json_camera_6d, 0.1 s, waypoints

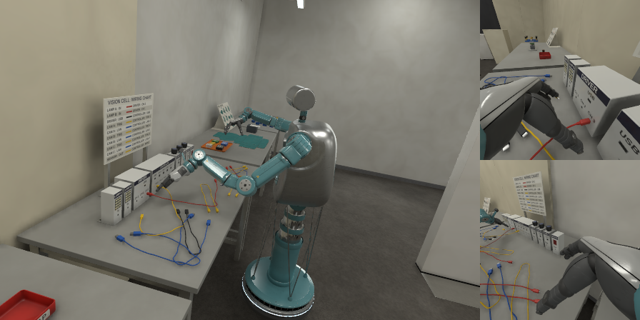R -42 -193 2049, -2 92 -39, -98 -9 -17, 96, tips 15 -12 123, 21 106 124, 4 106 125. L -372 121 1366, -76 58 28, 13 -29 95, 70, tips 15 11 123, 15 -104 124, 6 -44 74. Base. Camera 694, 14 -94 -31
{"right": {"position": [-0.042, -0.193, 2.049], "rotation": [0.193, -0.382, -0.904, -0.981, -0.094, -0.169], "gripper": 0.096, "thumb": [0.015, -0.012, 0.123], "index": [0.021, 0.106, 0.124], "middle": [0.004, 0.106, 0.125]}, "left": {"position": [-0.372, 0.121, 1.366], "rotation": [-0.634, -0.759, -0.149, 0.128, -0.293, 0.947], "gripper": 0.070, "thumb": [0.015, 0.011, 0.123], "index": [0.015, -0.104, 0.124], "middle": [0.006, -0.044, 0.074]}, "base": [0.000, 0.000, 0.000]}

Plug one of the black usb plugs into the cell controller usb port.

{"right": {"position": [-0.043, -0.193, 2.049], "rotation": [0.196, -0.380, -0.904, -0.980, -0.101, -0.170], "gripper": 0.096, "thumb": [0.015, -0.012, 0.123], "index": [0.021, 0.106, 0.124], "middle": [0.004, 0.106, 0.125]}, "left": {"position": [-0.370, 0.122, 1.365], "rotation": [-0.633, -0.762, -0.140, 0.141, -0.291, 0.946], "gripper": 0.070, "thumb": [0.015, 0.010, 0.124], "index": [0.015, -0.103, 0.125], "middle": [0.006, -0.044, 0.074]}, "base": [0.000, 0.000, 0.000]}
